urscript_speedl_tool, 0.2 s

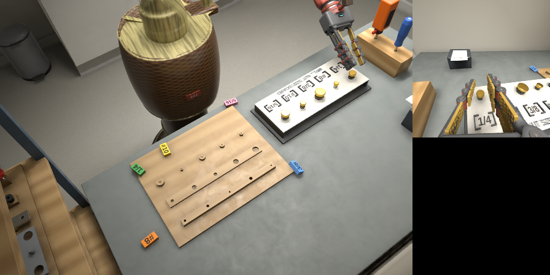R 411 777 827, 30 42 -86, -92 -11 -37, 31. Base. Camera 891, -8 81 58, 100 9 0

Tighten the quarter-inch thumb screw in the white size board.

speedl(in_tool([0.011, 0.005, 0.000, 0.13, -0.69, -0.35]), a=5)
rq_move(195)
set_base([0.000, 0.000, 0.00])
